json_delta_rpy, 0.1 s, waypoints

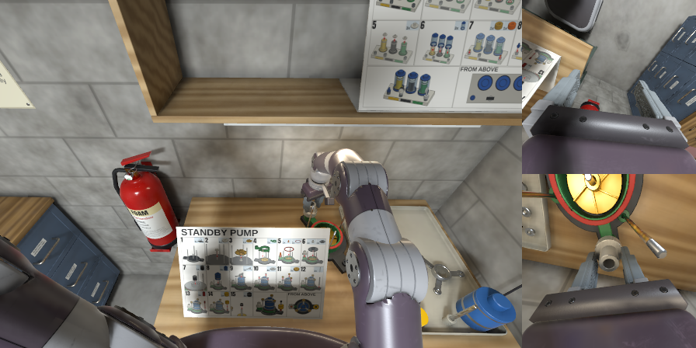R 579 -185 105, 1 1 -100, -43 90 1, 41. L 136 387 215, 0 -1 -100, -30 95 -1, 94. Base. Camera 24 2 805, 72 1 -69, 1 -100 0

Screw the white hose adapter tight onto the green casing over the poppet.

{"right": {"position": {"x": 0.6, "y": 0.1, "z": -0.6}, "rotation": {"roll": -0.9, "pitch": 0.1, "yaw": 51.5}}, "left": {"position": {"x": -0.3, "y": -0.5, "z": 0.3}, "rotation": {"roll": 0.2, "pitch": 0.1, "yaw": 0.0}}, "base": {"forward": 0.1, "left": -0.1, "turn_left": 0.0}}
